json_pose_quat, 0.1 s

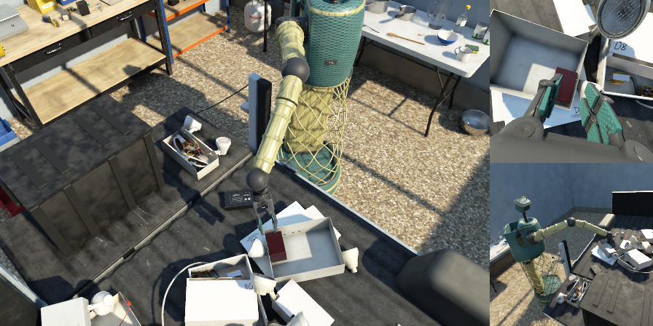R 1061 -389 246, 36 18 -92, 11 -98 -15, 42. Camera 1872 -491 1597, -65 1 -76, 3 100 -1
{"arm": {"position": [1.061, -0.389, 0.246], "rotation": [0.085, -0.978, -0.041, -0.186], "gripper": 0.042}}

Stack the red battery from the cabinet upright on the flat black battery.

{"arm": {"position": [1.062, -0.387, 0.242]}}
